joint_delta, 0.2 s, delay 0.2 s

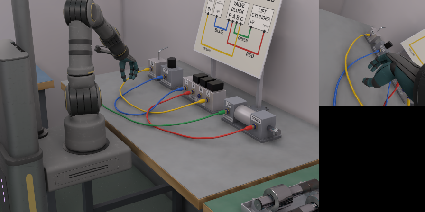R joints -72 7 -23 117 -32 27 55, 370 311 955, -1 -1 -100, 94 35 -1, 28, tips 13 19 104, 20 60 105, 6 59 105. Torso joints 515. Base. Camera -464 -1398 1617, 46 80 -38, 87 -50 -1

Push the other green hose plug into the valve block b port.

R335651550321454752888499t500500500i500500500m500500500
